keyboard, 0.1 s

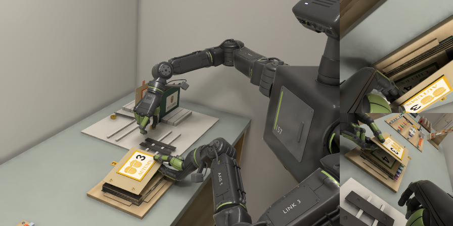R -35 606 1124, 1 100 0, -48 0 -88, 27, tips 15 18 109, 16 75 109, 6 45 65, -10 42 57, -22 41 52. L 1 601 925, -89 -2 46, -7 -98 -18, 0, tips 15 -38 124, 24 -53 125, 6 -53 126, -10 -43 57, -22 -42 52. Base. Camera 1528, 3 42 90, 100 -7 0

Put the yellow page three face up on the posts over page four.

R> x1 thumb 0 3 2 index 0 3 2 L> s1 i2 l1
